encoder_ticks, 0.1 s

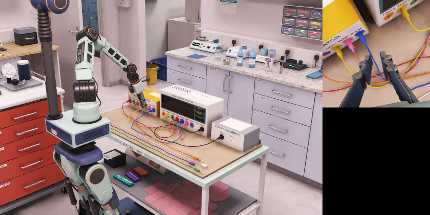R joints -56 49 -43 104 45 26 5, 572 183 113, 33 -7 -94, -25 -97 -2, 22. Torso joints 431. Base. Camera -983 -1633 1036, 64 68 -36, 73 -69 0
1408,2611,1558,3226,2557,2347,2107,22,431,0,0,2048

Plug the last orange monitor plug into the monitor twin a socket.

1425,2596,1528,3292,2575,2332,2138,22,432,0,0,2048
